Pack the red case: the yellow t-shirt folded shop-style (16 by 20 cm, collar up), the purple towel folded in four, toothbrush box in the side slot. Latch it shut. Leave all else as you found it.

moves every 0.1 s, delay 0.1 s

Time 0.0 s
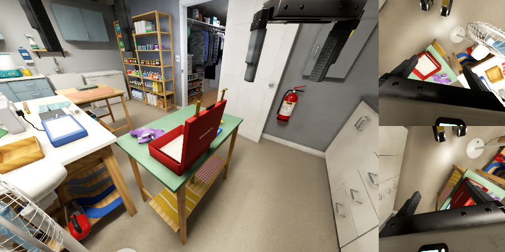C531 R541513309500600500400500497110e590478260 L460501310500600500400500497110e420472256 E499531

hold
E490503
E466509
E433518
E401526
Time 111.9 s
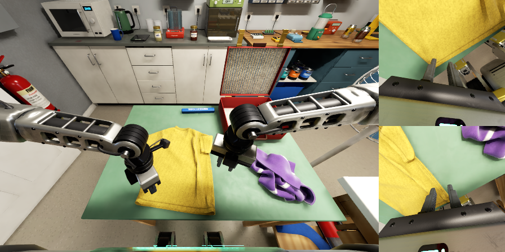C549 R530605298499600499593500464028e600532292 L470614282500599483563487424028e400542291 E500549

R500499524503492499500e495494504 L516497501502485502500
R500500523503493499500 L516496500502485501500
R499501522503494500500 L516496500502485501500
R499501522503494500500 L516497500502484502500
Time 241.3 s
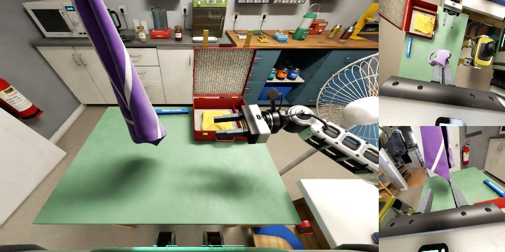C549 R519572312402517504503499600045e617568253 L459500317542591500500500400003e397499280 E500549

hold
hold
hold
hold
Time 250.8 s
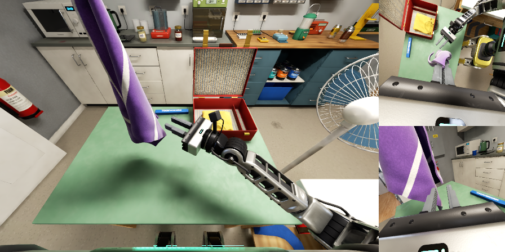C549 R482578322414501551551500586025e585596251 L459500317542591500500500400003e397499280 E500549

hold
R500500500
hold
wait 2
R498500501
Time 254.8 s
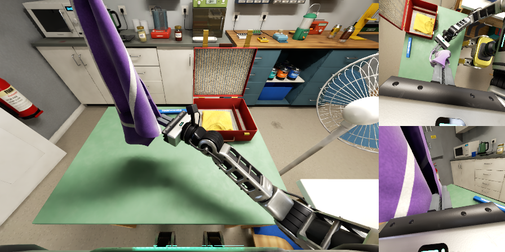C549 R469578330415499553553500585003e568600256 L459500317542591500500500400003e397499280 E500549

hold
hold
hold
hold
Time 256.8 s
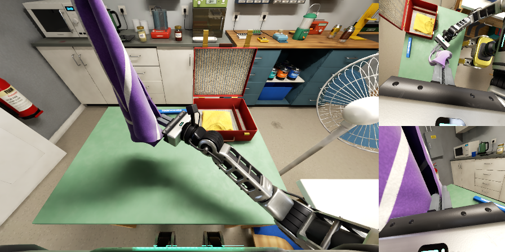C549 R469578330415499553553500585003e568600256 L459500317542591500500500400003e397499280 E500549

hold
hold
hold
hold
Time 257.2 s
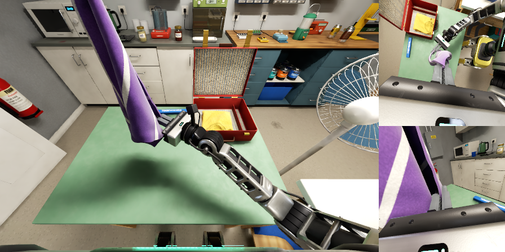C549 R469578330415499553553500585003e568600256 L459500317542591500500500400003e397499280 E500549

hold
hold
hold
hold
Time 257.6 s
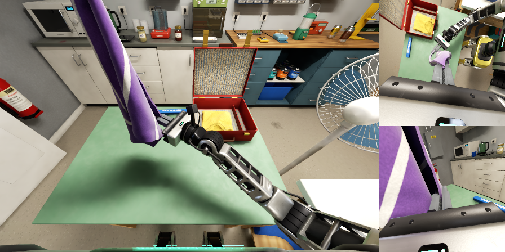C549 R469578330415499553553500585003e568600256 L459500317542591500500500400003e397499280 E500549

hold
hold
hold
hold
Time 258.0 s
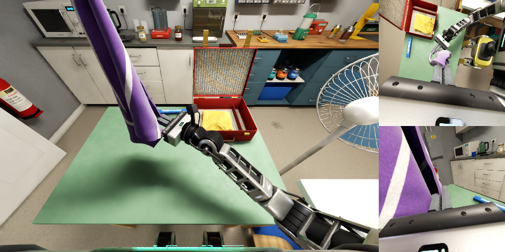C549 R469578330415499553553500585003e568600256 L459500317542591500500500400003e397499280 E500549

hold
hold
hold
hold
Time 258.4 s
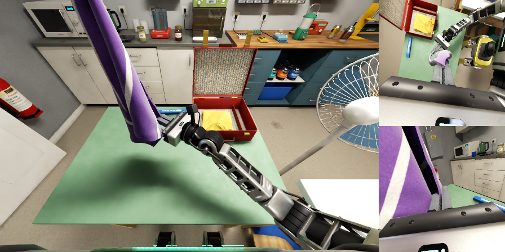C549 R469578330415499553553500585003e568600256 L459500317542591500500500400003e397499280 E500549

hold
hold
hold
hold
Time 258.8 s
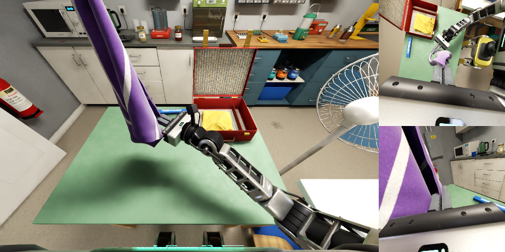C549 R469578330415499553553500585003e568600256 L459500317542591500500500400003e397499280 E500549

hold
hold
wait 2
R502499499499499498500 L496500500501499501500
R504498498499498496500 L493501500e494498493
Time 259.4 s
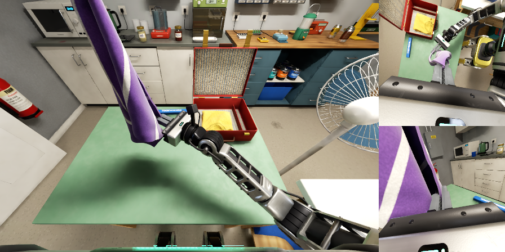C549 R469578330415500552552500585003e568600257 L459500317542591500500500400003e396499280 E500549

R505497497499498495500 L489502499502500501500e491497489
R507497497499497493500 L486503498503500501500e490500489
R509496496498496492500e515492514 L485504498503500501500
R510495495498495491500e516490516 L484505499503500501500
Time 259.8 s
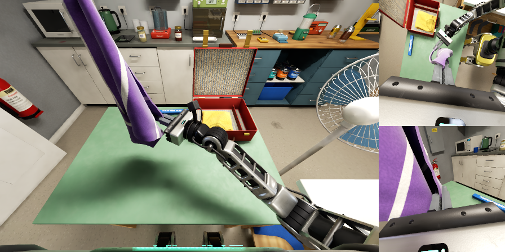C549 R471577329413509549549497587003e572597260 L453501316540591504500504400003e392499276 E500549

R510495495498495491500e514489515 L484506499503500502500
R510494495499495491500 L484506498503499502500
R511495495499496490500 L486507498503499502500
R511495495499496490500 L487508499503500502500
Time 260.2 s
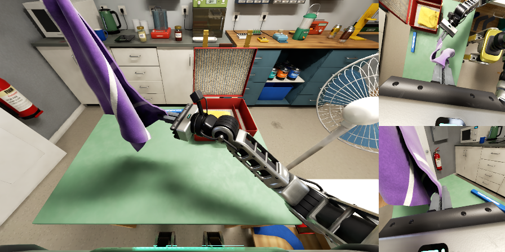C549 R476574326412522542542493591003e578593266 L447504316538592508501508400003e388502272 E500549

R511495496499496490500 L488509499503500502500
R511495496499496491500 L488510498503500501500
R511495495500496491500 L488511498503500501500
R510495495500496490500 L488511498503499502500
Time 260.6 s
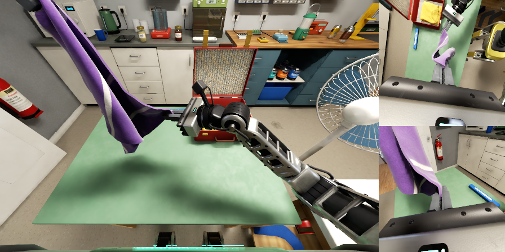C549 R481572324414535537536488593003e583587272 L441508315536593512500513401003e384506268 E500549

R509495495500496490500 L489511499503499502500
R509495495500496490500 L489512499503500501500
R509496495500497490500 L489512498503500501500
R509495495500497490500 L489513498503500502500
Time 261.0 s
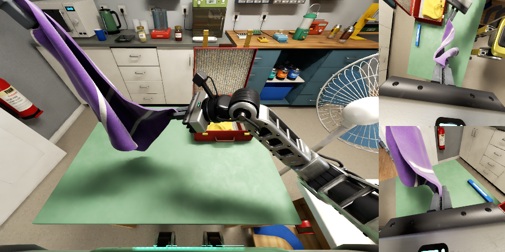C549 R485570322419548533528484594003e585581278 L436514314534593516501517401003e380510264 E500549

R508495495501497490500 L490513499503500502500
R507495496501497490500 L490513499503499502500
R507495496501497490500 L489514498503499502500
R507495495501497490500 L489515498503500501500
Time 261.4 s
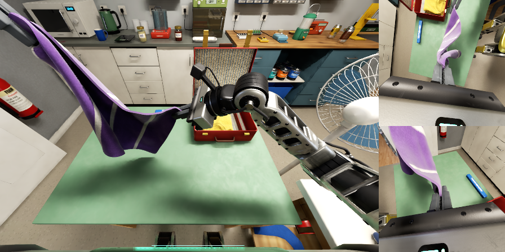C549 R489568320425558530523479595003e586576283 L432519314531593520501521402003e377513261 E500549

R507496495501497490500 L490515499503500501500
R506495495501497490500 L490515499503499502500
R505495495501498490500 L491515498503499502500
R504495496502498489500 L491516498503500501500
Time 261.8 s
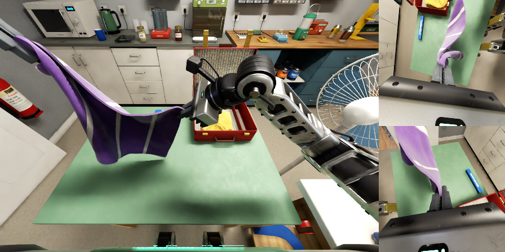C549 R492566318434570528514475596003e585568289 L427527313528593525501526403003e374519254 E500549

R504495496502498489500 L491516498503500501500
R504494496502498490500 L490516499503500501500
R503494495502498490500 L491517499503499501500
R503495496502498490500 L491517498503499502500
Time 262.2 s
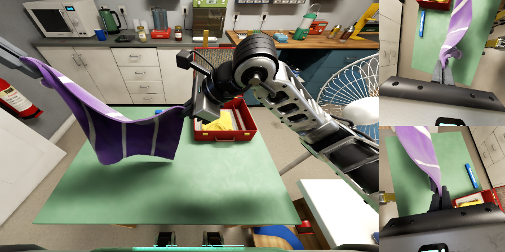C549 R493564316444578529508470595003e582563294 L423533312527592528500529404003e372522249 E500549

R503495496502498490500 L491517498503500502500
R502494495503499490500 L491518499503500501500
R502493495503500490500e491479511 L491519499503499501500
R501494495503502490500e494471512 L490519498504499502500
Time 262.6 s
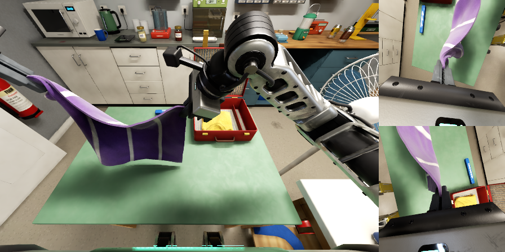C549 R495561314458585531501466594003e577553300 L419542312525591533500534406003e370526240 E500549

R500494496503503491500e494468511 L491519498504499502500
R499493496503503491500e492469510 L491520498503499501500
R498493496502503492500e489473508 L491519499503500501500
R497494495502503493500e487476506 L492518499503500501500
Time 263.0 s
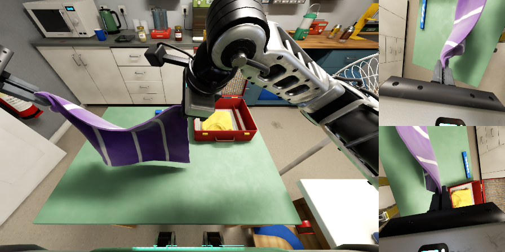C549 R495558312472589537500462592003e573540304 L415551311522590538501538408003e370530232 E500549

R497496496502502495500e490481504 L494513499502500501500
R499497498502501496500e493484502 L496509499501499501500
L498505500
L500501500501500500500
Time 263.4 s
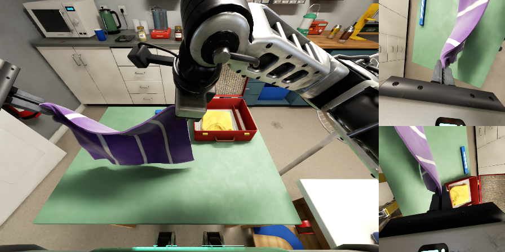C549 R494557311479589540499459591003e570534306 L413557310520590540501540408003e370531228 E500549

R500500500500500500500 L500500500
hold
hold
hold
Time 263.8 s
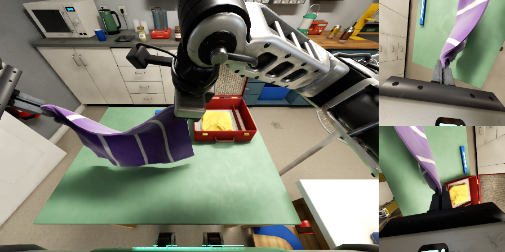C549 R494557311479590540500460591003e570534306 L412557311521589540501541409003e370531228 E500549

hold
hold
hold
hold
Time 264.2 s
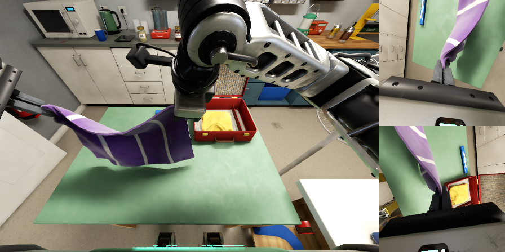C549 R494557311479589540500459591003e570534306 L412557311521589540501541409003e370531228 E500549

hold
hold
hold
hold
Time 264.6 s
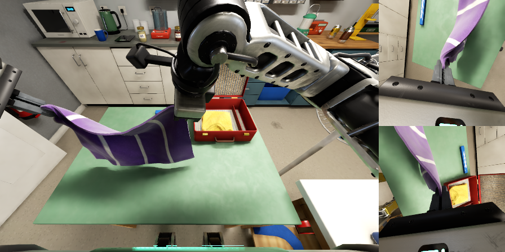C549 R494557311479589540500459591003e570534306 L412557311521589540501541409003e370531228 E500549

hold
hold
hold
hold
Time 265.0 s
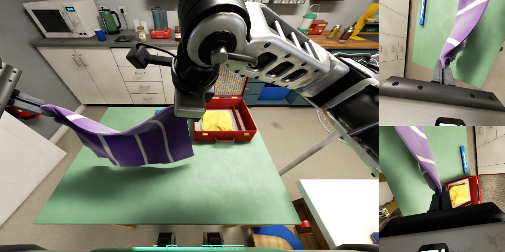C549 R494557311479589540500460591003e570534306 L412557311521589540501541409003e370531228 E500549

hold
hold
hold
hold
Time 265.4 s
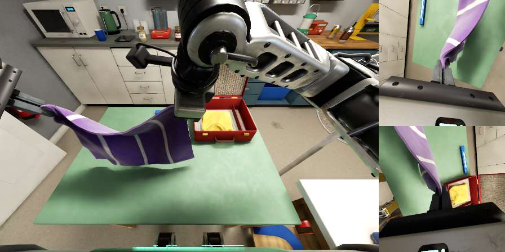C549 R494557311479589540500460591003e570534306 L412557311521589540501541409003e370531228 E500549

hold
hold
hold
hold
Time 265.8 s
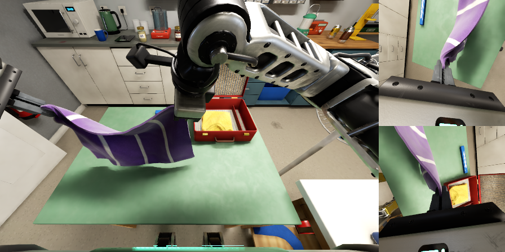C549 R494557311479589540500460591003e570534306 L412557311521589540501541409003e370531228 E500549

hold
hold
hold
hold
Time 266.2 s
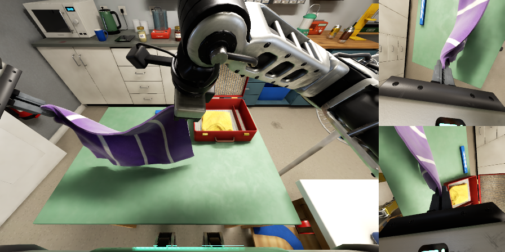C549 R494557311479589540500459591003e570534306 L412557311521589540501541409003e370531228 E500549

hold
hold
hold
hold
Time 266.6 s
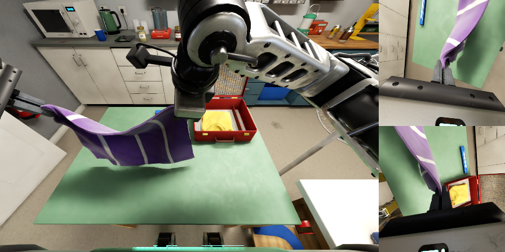C549 R494557311479589540500459591003e570534306 L412557311521589540501541409003e370531228 E500549

hold
hold
hold
hold
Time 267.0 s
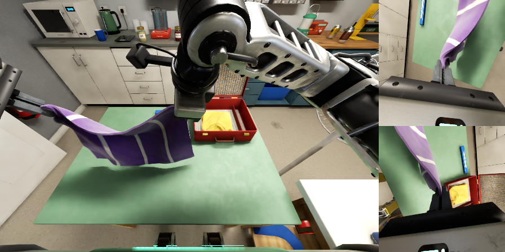C549 R494557311479589540500460591003e570534306 L412557311521589540501541409003e370531228 E500549

R499502499500500500500e500497500 L496502500499500500500
R497504499499500500500e499494500 L491504500
R496507500497500500500e500496500 L487507500498500500500
R495509500496500500500e499497500 L485509500496501500500
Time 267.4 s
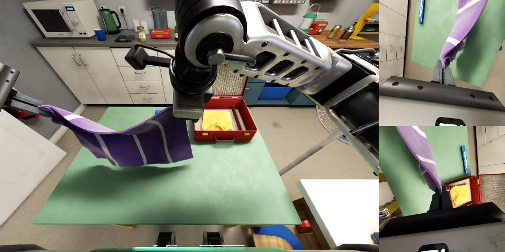C549 R493558311479590538500461592003e570532306 L410558311521590539501539408003e370531227 E500549

R495512501496500500500e502496500 L486512501495501500500
R495514502495500500500e503494500 L488515502496500500500
R496517506495500500500e503500500 L490517506496499500500
R497518510496500501500e503510499 L492518510496500500500
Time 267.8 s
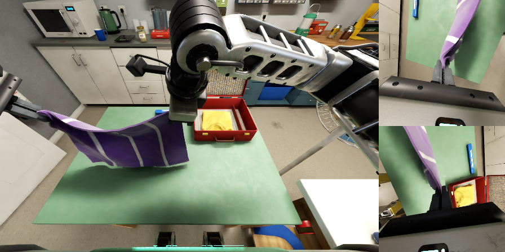C549 R490564312480593531500468595003e571530306 L403564312521593532500532405003e370531228 E500549

R498519512496500501500 L495519512496500501500
R499518513496500500500 L497518513496500501500
R500517514496500500500 L499517514496500500500
R500516515497500500500 L500516516497500500500
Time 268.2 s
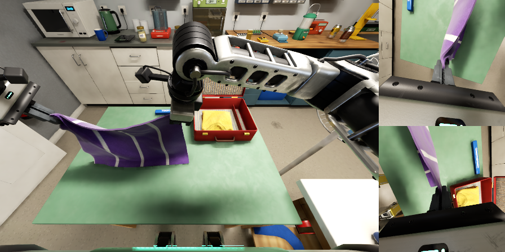C549 R490571317479594526500473596003e571535305 L402571317521594526500527404003e370530233 E500549

R500515516497500500500 L500515516497500500500
R500514517497499500500 L499514516497500500500
R500515517497499500500 L499514517497500500500
R500515517497500500500 L500514517497500500500
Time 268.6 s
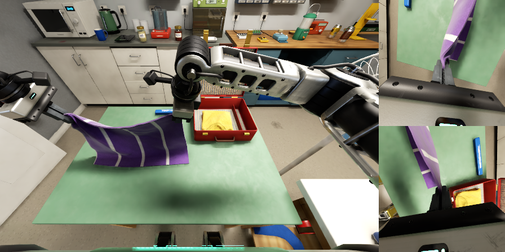C549 R490578324479595522500478598003e572539305 L402578324521595522500522402003e370530242 E500549

R500514517497500500500 L501514517497500500500
R500514516497500500500 L500514517497500500500
R500514516497500500500 L500514516497500500500
R500514517497500500500 L500514516497500500500e505499521
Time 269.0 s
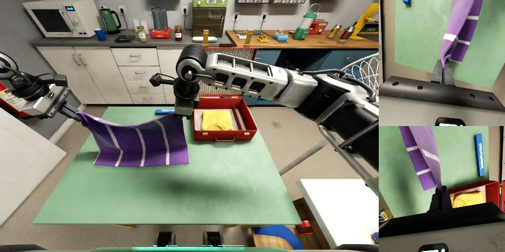C549 R490585333480596517500483599003e570542305 L402585333521596517500517401003e373530253 E500549

R500514517497500500500 L500514517497499501500e506499521
R500514517497500500500 L500514517498500501500e507501521
R500514517498500500500 L500514517498500500500e508502522
R500513517498500500500 L500514517497500500500
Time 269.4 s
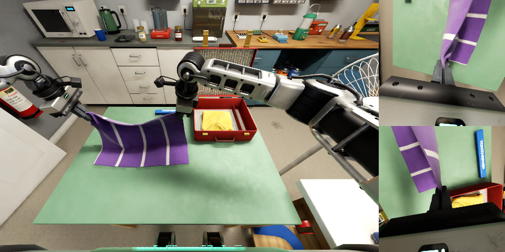C549 R490592340480597512500487599003e567545305 L402592340521597513500513401003e376531263 E500549

R500514517498500500500 L500513517497500500500
R500514517497500500500 L500514517
R500514517 L499514517498500500500
R500513516498500500500 L500514516497500500500
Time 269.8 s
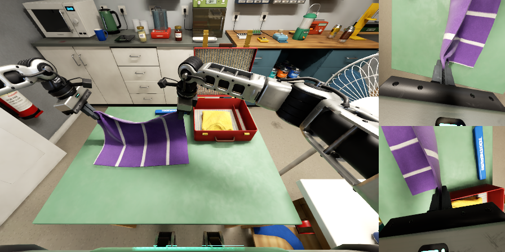C549 R490597347480598509500491600003e564546305 L402597347521597510500510400003e380532270 E500549

R500512515498500500500 L500512516
R500511514498500500500 L500511514498500500500
R500509511 L500509510
R500506507499500500500 L500506507
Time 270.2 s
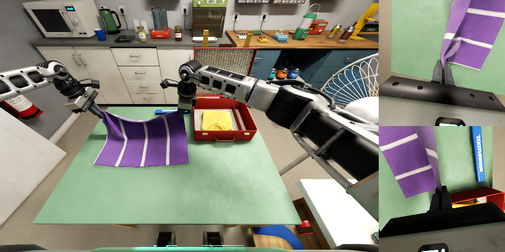C549 R490603354480598506500494600003e557548305 L402603354521598506500506400003e387535280 E500549

R500503503 L500503504
L500501501499500501500
hold
L500499500
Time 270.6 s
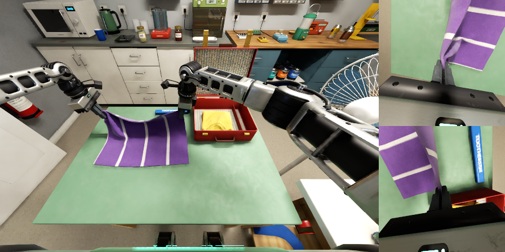C549 R490604355480598506500494600003e556548305 L402604355521598505500506400003e388536281 E500549

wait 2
R500500500499500500500
hold
R500499498500500500500 L500500498500500499500
R502499495502500500500 L500500495502500498500
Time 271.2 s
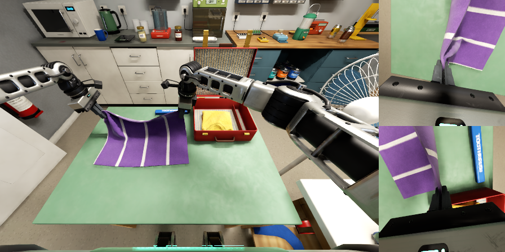C549 R490604355480598505500495600003e556548305 L402604355520598505500506400003e388536281 E500549

R504500492504500501500 L500500491504500496500
R505500487505500501500 L501499488505500495500
R506500484505500500500 L501500485506500494500
R505500483506500500500 L501500483507501493500
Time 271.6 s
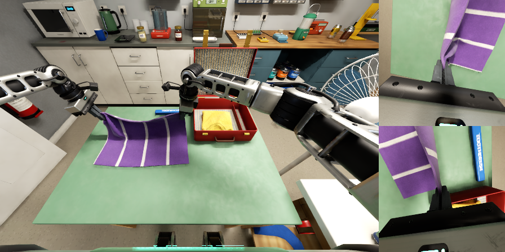C549 R492604350479597512500488599003e565549304 L402604351526596512500512401003e381536272 E500549

R504501482507500500500 L501500482507501493500
R505502481507500500500 L501501482508501494500
R505503481507500500500 L501503482508501495500
R503505481507500500500 L501505482507501496500
